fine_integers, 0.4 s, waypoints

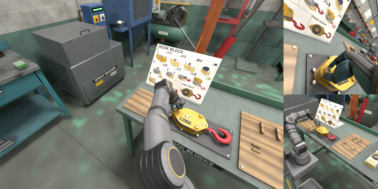R 470 268 63, 0 1 -100, 69 -72 -1, 6, tips 13 25 104, 13 51 106, 6 37 53. Base. Camera 9 204 589, 61 38 -70, 53 -85 0
47040,26759,6253,-29014,-11693,-25,634,1292,2522,10422,1285,5123,10559,565,3710,5309,0,0,0

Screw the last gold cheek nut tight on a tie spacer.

46930,26937,6274,-30673,-6752,75,0,1523,4078,9906,1571,3356,9889,558,3710,5295,10,1,1
